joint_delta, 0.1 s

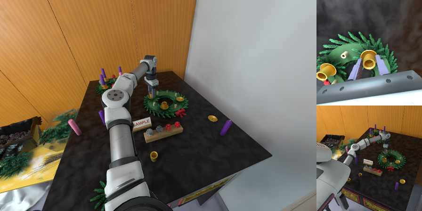R joints -9 105 95 49 75 96 -143, 883 -188 61, -1 0 -100, 97 23 -1, 37. Torso joints 668. Base. Head -18 38. Camera 252 -27 472, 75 -25 -62, -31 -95 0

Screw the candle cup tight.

R500500500500500500510488 B500500500
